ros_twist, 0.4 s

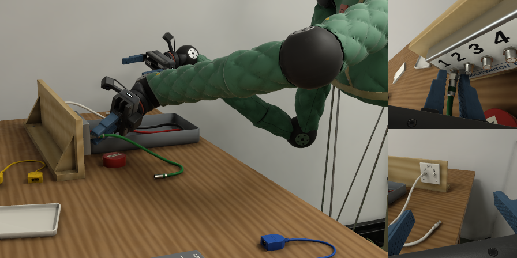R 726 -349 135, 91 41 -7, 41 -87 26, 110. L 895 266 82, 70 63 -35, 10 -56 -82, 17. Camera 978 1631 452, -21 -94 -25, -98 22 0

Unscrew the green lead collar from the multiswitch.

right_twist: {linear: {x: -0.003, y: -0.002, z: 0.002}, angular: {x: 0.00, y: 0.00, z: 0.00}}
right_gripper: {position: 0.110}
left_twist: {linear: {x: 0.001, y: -0.003, z: -0.001}, angular: {x: -0.11, y: -0.02, z: -0.01}}
left_gripper: {position: 0.000}
